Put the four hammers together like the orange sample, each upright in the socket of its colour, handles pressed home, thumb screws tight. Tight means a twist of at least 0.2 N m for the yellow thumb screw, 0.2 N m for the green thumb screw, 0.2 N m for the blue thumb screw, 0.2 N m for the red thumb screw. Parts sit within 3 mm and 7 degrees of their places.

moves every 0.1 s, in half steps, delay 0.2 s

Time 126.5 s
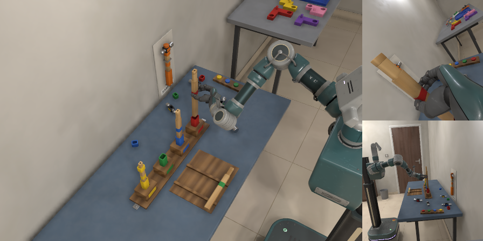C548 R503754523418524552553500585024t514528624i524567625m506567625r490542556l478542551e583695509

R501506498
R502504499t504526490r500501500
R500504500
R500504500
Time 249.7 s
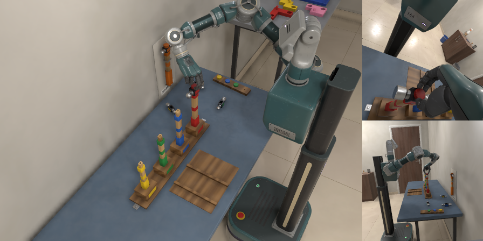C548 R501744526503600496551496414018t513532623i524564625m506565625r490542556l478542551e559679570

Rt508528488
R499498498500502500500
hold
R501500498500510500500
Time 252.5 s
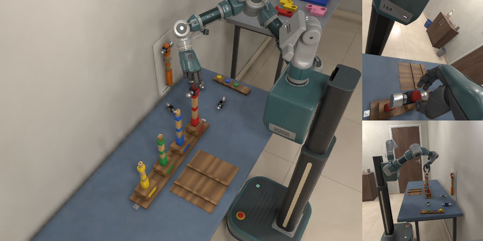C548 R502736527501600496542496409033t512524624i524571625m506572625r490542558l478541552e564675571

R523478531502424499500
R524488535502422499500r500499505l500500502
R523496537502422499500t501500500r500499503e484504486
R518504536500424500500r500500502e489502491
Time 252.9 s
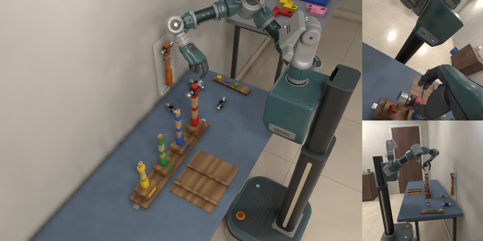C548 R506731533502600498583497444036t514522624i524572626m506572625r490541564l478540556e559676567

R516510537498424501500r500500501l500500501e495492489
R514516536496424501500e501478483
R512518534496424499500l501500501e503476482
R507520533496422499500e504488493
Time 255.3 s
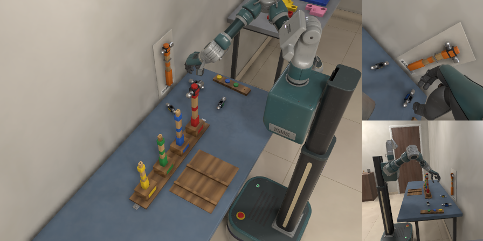C548 R503765568509595531405499532036t515521624i523572626m506572625r490540566l478539560e583682587

R476534503510426499500e536558534
R473536501509426502500
R471534500509424502500
R468536498509424502500
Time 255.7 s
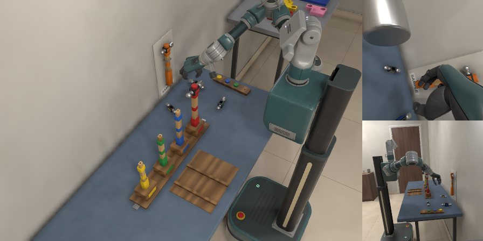C548 R498772569493593537401499484036t515521624i523572626m506572625r490540566l478539560e590692593

R457544493512438505500
R438558486513466509500
R427574477512488507500
R424580473508498506500
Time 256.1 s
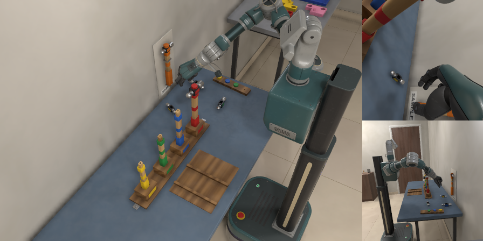C548 R488781568474589538417500445036t515521624i523572626m506572625r490540566l478539560e585696593

R435582475
R453582480502502501500
R469570486
R485550492
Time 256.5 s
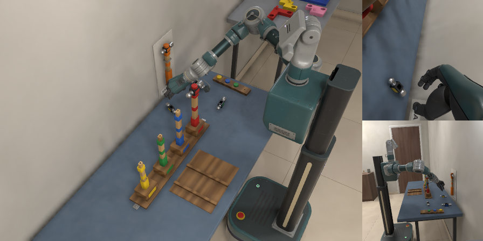C548 R474799563472587541418500443036t515521624i523572626m506572625r490540566l478539560e570712589

R497528497
R499510498
R499502498
hold
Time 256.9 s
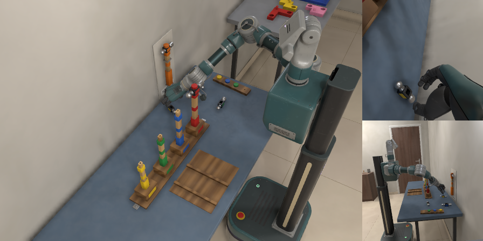C548 R472806563472587541417500444036t515521624i523572626m506572625r490540566l478539560e568719588

hold
R501512496
R500528494
R500540494
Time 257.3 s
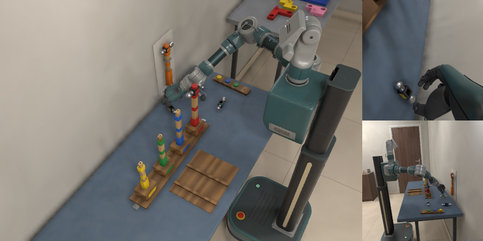C548 R472807563472587541417500444036t515521624i523572626m506572625r490540566l478539560e568720587

R500544494t500503500i500497500m500498501
R501536496i500497499m500499500
R501522498t501512498i500493499m500495499r500500498l500500498
R501510498t500502500i500498500m500499500r499500500l501500500
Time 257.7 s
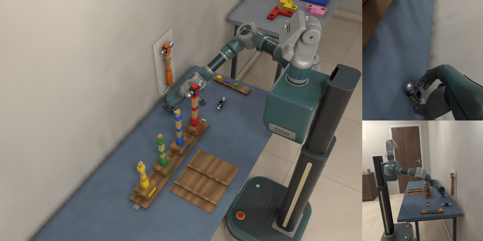C548 R472816562472587541417500444032t515523624i523570626m506571625r490540566l478539560e567727586

Rt501508498i500496499m500495499r500500498l501500499
Rt500495501i500503500m500501501r500500501l500500501
Rt500499501i500498501m500499501l500500501
Rt500496501i500502501m500496501
Rt500499500i500502500
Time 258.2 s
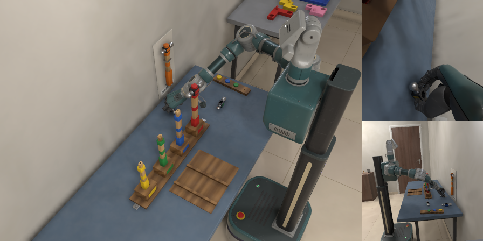C548 R472817562472587541417500444026t515527624i523567625m506568625r490540566l479539559e567729586

R500500500500502500500m500494500
Rt500502500i500498500m500499499
R501498498t501511498i500493499m500496498r500500499l500500499
Rt501520495i499489498m500493496r500500497l501500497
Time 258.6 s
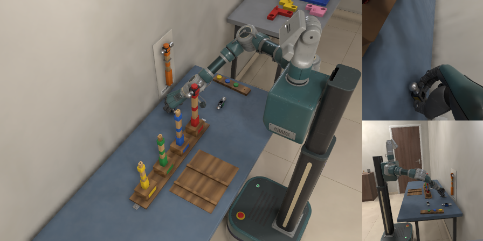C548 R472817562472587541417500445025t515526624i523568625m506563626r490540566l479539560e567729586

Rt501517495
Rt501516495i499492498m499491497r500500497l501501497
Rr500500497l501501497
Rt501516495i499491498m499490497
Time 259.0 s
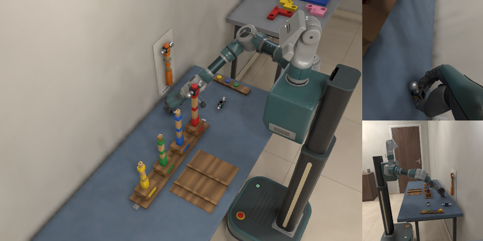C548 R472817562472587541417500445018t516530624i523564625m506563625r490540563l479539557e567729586

Rt501517494i499491497m500490496r500500497l500500498
Rr500500497l500500498
Rt501518494l500500498
Rt501519494r500501497l500501498
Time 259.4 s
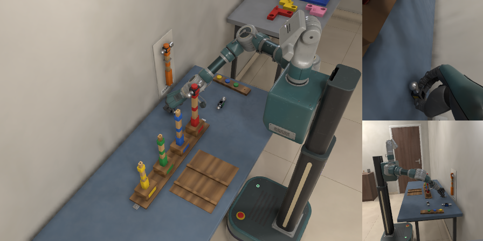C548 R472817562472587541417500445018t516530624i523563625m506562625r490540560l479540554e567729586

Rt501520494
R499496496i499491497l500501499
Rt501521493m499490495r500501499l500501499
Rm499489495
Ri498490497r499501499
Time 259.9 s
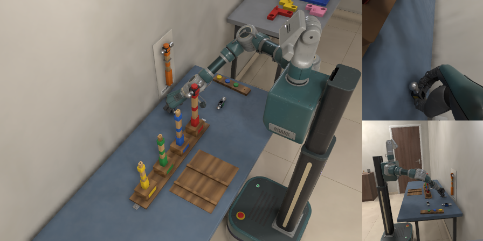C548 R472817562472587541417500445018t516530624i524563625m506562625r490541557l478541552e567729586

hold
R502488499t502523492r499502499
R504472499i499489497
R516448504m500488495
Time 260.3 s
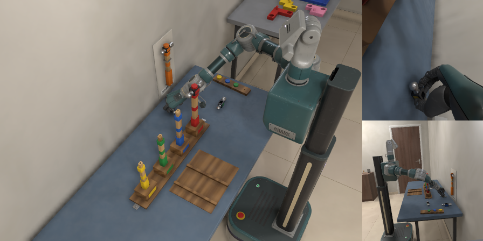C548 R472817562472587541417500445018t516530624i523563625m506562625r490542556l478542551e567728586

R536424511
R557410517
R567408519498500499500
R566406513497506497500e560416521
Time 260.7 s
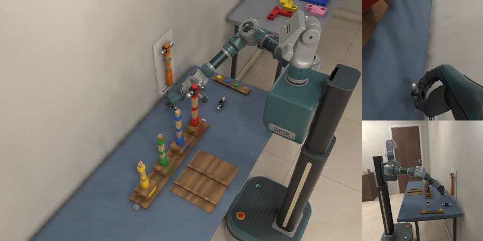C548 R479802564472587542417500445018t516530624i524563625m507562625r489543556l478542551e575717591

R560402506497518497500e558420513
R551396496495530497500
R540392487495540495500
R522388475495544497500
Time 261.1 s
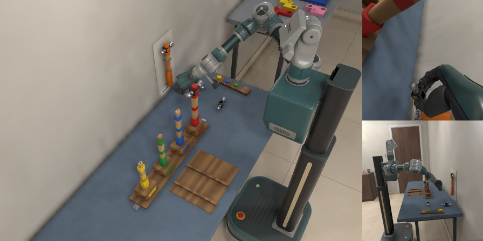C548 R490785567476588542412499452018t516530624i524563625m507562625r489543556l478542551e587702595

R506388463495544497500
R492396457495542497500
R483408455496538499500
R481428462498528499500
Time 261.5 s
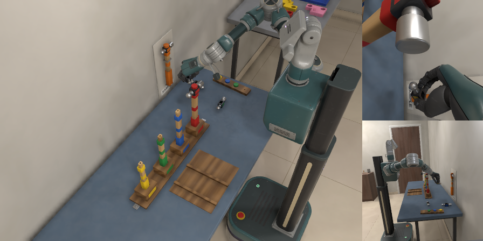C548 R495762562491590543402500480018t516530624i524563625m507562625r489543556l478542551e585689591

R484452473498518501500
R491474484498510501500
R498488492
hold
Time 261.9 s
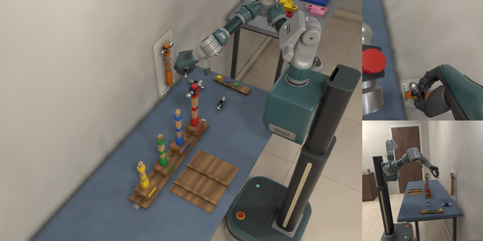C548 R491750555499591542400500498018t516530624i524563625m507562625r489543556l478542551e579683585

hold
hold
B500503500
B500510500
B499521500
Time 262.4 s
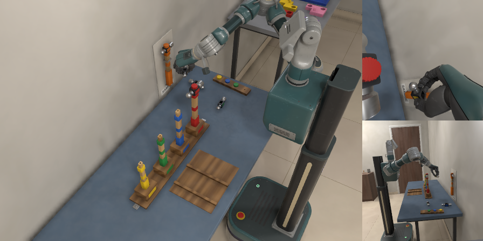C548 R491749555499591542400500499018t516530624i524563625m507562625r489543556l478542551e579682585

R498498492502500499500 B499533500
B499544500
B499553500
B499560500
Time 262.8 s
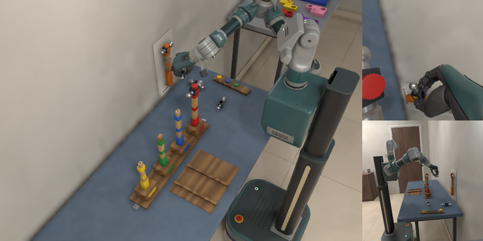C548 R486749547500591542400500499018t516530624i524563625m507562625r489543556l478542551e572682574

B498564499
B498567499
B498568499
B498567500
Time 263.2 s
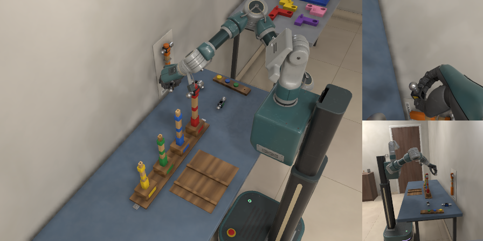C548 R472749525500591542400500499018t516530624i524563625m507562625r489543556l478542551e558682552

B498564500
B499559500
B499552499
B499543499
